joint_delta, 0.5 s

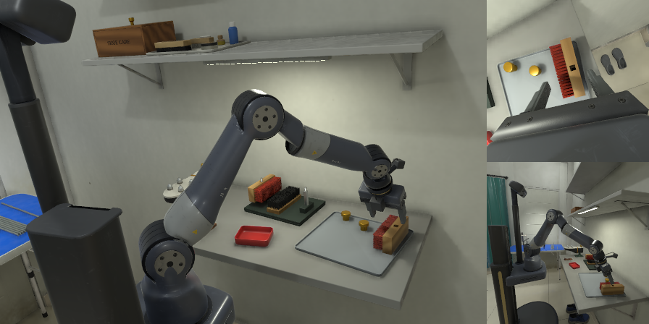R joints 51 47 69 21 43 -46, 492 -448 104, 42 -14 -89, -30 -95 1, 75. Torso joints 494. Base. Camera -600 -501 697, 86 37 -35, 36 -93 -11

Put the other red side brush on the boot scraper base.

R488558472506470500500 B500500500
